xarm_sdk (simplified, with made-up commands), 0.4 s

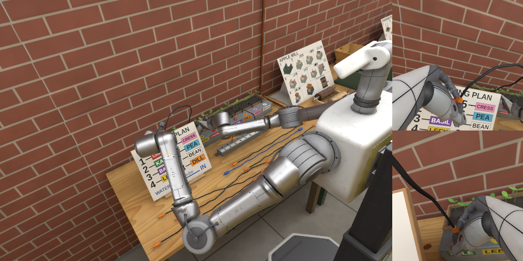R 784 240 120, 14 74 -66, 97 -23 -4, 2, tips 18 38 122, 19 63 124, 7 49 68, -11 47 60. L 604 446 331, 19 -72 -67, -96 -29 3, 2, tips 17 -37 122, 19 -63 124, 7 -49 67, -11 -47 60. Base. Camera -227 740 1003, 70 -38 -60, -55 -83 -12
right.set_servo_cartesian([783.5, 239.6, 119.8, -176.2, -48.6, 73.9])
right.set_gripper_position(16)
right.move_thumb(17.7, 37.9, 121.5)
right.move_index(18.7, 62.9, 123.6)
right.move_middle(7.1, 49.2, 67.6)
right.move_ring(-11.1, 47.2, 60.3)
left.set_servo_cartesian([604.1, 446.1, 330.9, 177.2, -47.9, -71.1])
left.set_gripper_position(20)
left.move_thumb(17.5, -37.1, 121.9)
left.move_index(19.0, -62.7, 123.8)
left.move_middle(7.0, -48.8, 67.3)
left.move_ring(-11.1, -46.7, 60.4)
base.move(0.0, 0.0, 0.0)

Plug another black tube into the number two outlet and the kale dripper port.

right.set_servo_cartesian([786.6, 244.9, 111.0, -176.1, -49.3, 73.5])
right.set_gripper_position(0)
right.move_thumb(17.7, 47.9, 117.5)
right.move_index(20.7, 51.9, 117.6)
right.move_middle(7.1, 49.2, 66.6)
right.move_ring(-11.1, 47.2, 59.3)
left.set_servo_cartesian([604.1, 454.3, 334.9, 176.4, -49.6, -69.9])
left.set_gripper_position(0)
left.move_thumb(19.5, -48.1, 117.8)
left.move_index(20.3, -54.5, 120.6)
left.move_middle(7.0, -48.1, 67.5)
left.move_ring(-11.1, -46.6, 60.5)
base.move(0.2, 0.0, 0.0)
